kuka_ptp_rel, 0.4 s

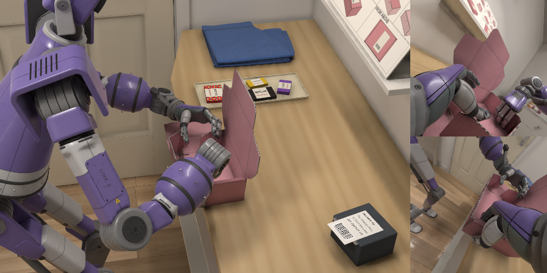R joints 44 36 -35 110 62 -83 -50, 381 -114 773, 0 -14 -99, -2 99 -14, 14, tips 15 31 124, 21 59 126, 4 61 125, -13 60 121. L joints 20 31 -17 91 136 -45 -42, 415 85 836, -5 -98 -17, -95 10 -30, 67, tips 15 -6 125, 21 -88 125, 4 -88 125, -12 -89 122. Torso joints 425. Base. Camera 143 -1427 2023, 15 78 -61, 98 -18 0

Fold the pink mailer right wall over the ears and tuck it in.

R: PTP_REL {A1 -0.16, A2 0.12, A3 0.05, A4 0.24, A5 -0.02, A6 0.06, A7 0.06}
R: GRIP(12.5)
L: PTP_REL {A1 -0.50, A2 3.37, A3 0.10, A4 6.53, A5 -1.51, A6 3.34, A7 4.15}
L: GRIP(45.5)
L: SET_thumb({thumb_x 1.5, thumb_y -15.6, thumb_z -1.0})
L: SET_index({index_x 0.0, index_y 8.7, index_z 0.0})
L: SET_middle({middle_x 0.0, middle_y 4.8, middle_z -1.0})
L: SET_ring({ring_x 5.8, ring_y 2.4, ring_z -0.6})
